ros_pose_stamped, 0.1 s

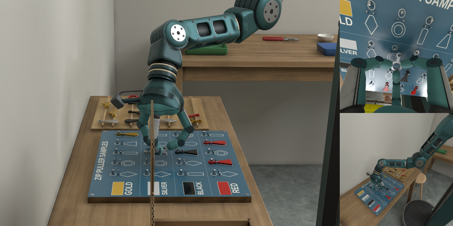R 432 301 839, -3 -1 -100, -31 -95 2, 22, tips 0 -18 136, 17 10 137, -17 10 137. Base. Camera 461 1393 1302, -4 -94 -33, -100 4 2
pose: {position: {x: 0.4316, y: 0.3006, z: 0.8388}, orientation: {x: 0.987, y: -0.157, z: -0.014, w: 0.006}}
gripper: {position: 0.0217}
thumb: {thumb_x: 0.0000, thumb_y: -0.0184, thumb_z: 0.1365}
index: {index_x: 0.0170, index_y: 0.0098, index_z: 0.1367}
middle: {middle_x: -0.0167, middle_y: 0.0097, middle_z: 0.1370}
base: {forward: 0.0000, left: 0.0000, turn_left: 0.000}

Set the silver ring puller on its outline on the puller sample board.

pose: {position: {x: 0.4342, y: 0.3106, z: 0.8347}, orientation: {x: 0.987, y: -0.158, z: -0.014, w: 0.003}}
gripper: {position: 0.0065}
thumb: {thumb_x: 0.0000, thumb_y: -0.0169, thumb_z: 0.1355}
index: {index_x: 0.0141, index_y: 0.0078, index_z: 0.1346}
middle: {middle_x: -0.0130, middle_y: 0.0078, middle_z: 0.1347}
base: {forward: -0.0001, left: 0.0000, turn_left: 0.000}
